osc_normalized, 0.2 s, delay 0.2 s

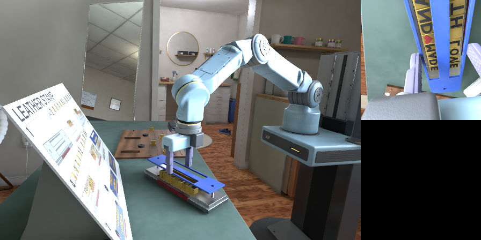R 673 279 61, -1 -1 -100, 87 49 -1, 59. Base. Camera 842 851 312, -24 -95 -21, -97 24 4

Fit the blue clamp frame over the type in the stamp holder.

[0.003, 0.001, -0.001, 0.007, -0.006, 0.004, -0.37, 0.000, 0.000, 0.000]
